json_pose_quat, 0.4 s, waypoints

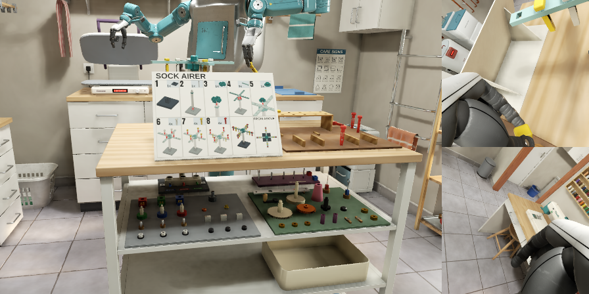R 377 -421 1235, 5 0 -100, 100 0 5, 27, tips 15 18 124, 15 76 125, 6 44 75. L 320 368 1172, -26 -3 -97, -93 -28 25, 5, tips 16 -32 124, 17 -60 125, 6 -45 63. Base. Camera 1550 1126 1208, -78 -57 -27, -59 80 2
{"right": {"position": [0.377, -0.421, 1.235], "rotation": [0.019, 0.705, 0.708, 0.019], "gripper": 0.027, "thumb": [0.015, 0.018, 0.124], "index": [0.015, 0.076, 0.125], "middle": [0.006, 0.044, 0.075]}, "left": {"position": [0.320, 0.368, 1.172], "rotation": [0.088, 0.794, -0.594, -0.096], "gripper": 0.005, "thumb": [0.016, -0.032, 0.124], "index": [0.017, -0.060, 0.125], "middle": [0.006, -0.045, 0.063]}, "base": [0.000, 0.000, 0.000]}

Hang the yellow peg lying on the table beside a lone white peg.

{"right": {"thumb": [0.015, 0.017, 0.124]}, "left": {"position": [0.344, 0.295, 1.247], "rotation": [0.167, 0.659, -0.733, 0.016], "gripper": 0.000, "thumb": [0.017, -0.043, 0.121], "index": [0.018, -0.049, 0.122]}}
